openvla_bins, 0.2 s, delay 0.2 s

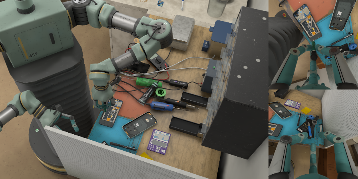R -266 192 1228, 77 61 20, -51 77 -37, 36, tips 0 -26 146, 23 13 147, -22 12 146. L -137 71 1309, -2 58 82, 94 28 -18, 6, tips 0 14 147, 10 -6 147, -7 -4 146. Base. Camera 1259, 1 -58 -82

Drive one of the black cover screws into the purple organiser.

128 128 128 128 128 128 64 128 128 128 128 128 128 128 128 128 124 128 128 125 180 201 62 128 130 129 128 128 128 127 128 128 128 128 128
